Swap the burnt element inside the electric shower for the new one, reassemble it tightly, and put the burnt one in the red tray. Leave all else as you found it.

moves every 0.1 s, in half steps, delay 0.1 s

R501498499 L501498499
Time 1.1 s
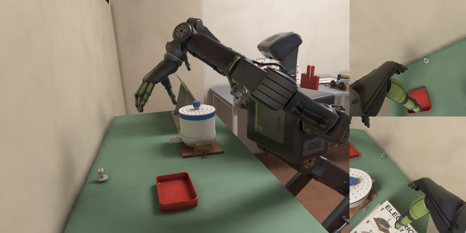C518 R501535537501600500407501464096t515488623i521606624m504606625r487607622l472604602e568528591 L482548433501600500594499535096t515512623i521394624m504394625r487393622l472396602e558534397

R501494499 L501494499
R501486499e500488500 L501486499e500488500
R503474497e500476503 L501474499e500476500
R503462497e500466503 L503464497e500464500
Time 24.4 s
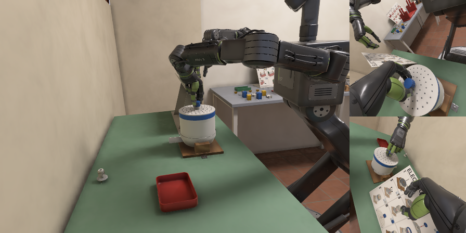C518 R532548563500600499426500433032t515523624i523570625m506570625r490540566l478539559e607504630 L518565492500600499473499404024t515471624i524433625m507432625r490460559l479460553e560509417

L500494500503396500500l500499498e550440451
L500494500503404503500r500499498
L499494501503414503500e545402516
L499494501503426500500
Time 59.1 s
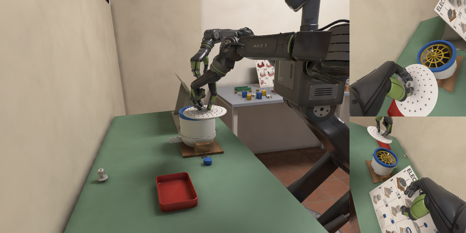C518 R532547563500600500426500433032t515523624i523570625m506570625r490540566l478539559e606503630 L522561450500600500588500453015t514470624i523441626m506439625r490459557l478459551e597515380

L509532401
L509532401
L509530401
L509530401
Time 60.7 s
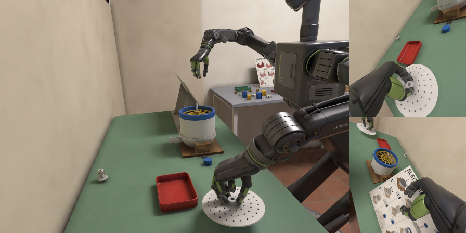C518 R532547563500600500426500433032t515523624i523570625m506570625r490540566l478539559e606503630 L529601377501600500588500453015t514470624i524442626m506439625r490458556l478459551e620532372

L503538497
L501526501
L501516501
hold
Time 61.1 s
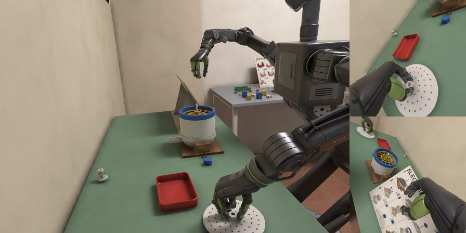C518 R532547563500600500426500433032t515523624i523570625m506570625r490540566l478539559e606503630 L528608376500600500588500453014t514471624i524442626m506440625r490458556l478459551e617532372

L504506502
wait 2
Lt502488497i499506498m500505498
L503504500t500501500i500501500m500501500
L503502500t500502500i500498500m500498500
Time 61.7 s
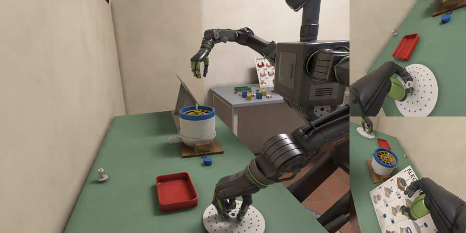C518 R532547563500600500426500433032t515523624i523570625m506570625r490540566l478539559e606503630 L528608376500600500588500453016t514471625i524442626m507439625r490458556l478459551e617532372

L503496503t500504500i500496500m500496500
L504470510t500509500i501486500m500489500r500501502l500501502
L501440524t501508500i500487500m500490500r500503503l501503503
L499436555t501503500i499491500m500494500r500501506l500502505
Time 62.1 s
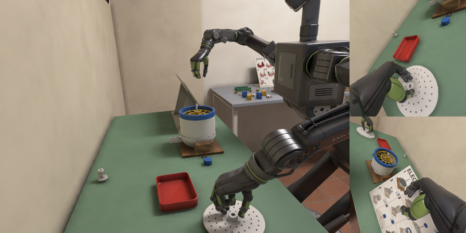C518 R532547563500600500426500433032t515523624i523570625m506570625r490540566l478539559e606503630 L528603379500600500588500453034t514479625i525430626m506430625r490459558l478460553e620532372

L496444586t501499500i499498499r500501504l500501503
L494452602r500501503l500500502
L492456603r500500502l501500502
L494460602t500499500r500500502
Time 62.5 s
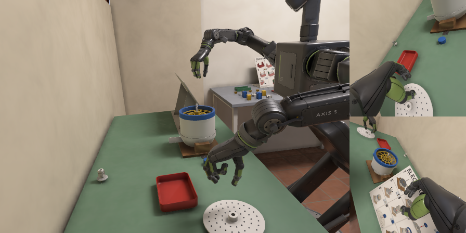C518 R532547563500600500426500433032t515523624i523570625m506570625r490540566l478539559e606503630 L527592399500600499588499453035t515478625i523428625m506429625r490461563l478461556e620531372

L495458603r500500502
L496458602r500500502l500500502
L495458603e456480511
L494460602e450474514
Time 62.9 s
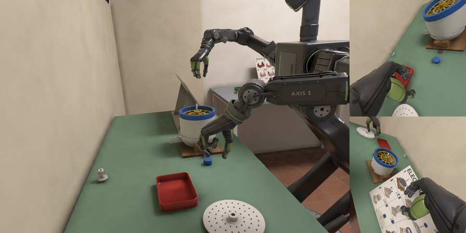C518 R532547563500600500426500433032t515523624i523570625m506570625r490540566l478539559e606503630 L525584421500600499588499453034t515478625i523428625m506429625r490460565l479461559e612528373

L492458603503500500500r500499501e443470518
L494460602
L495458600
L496460602
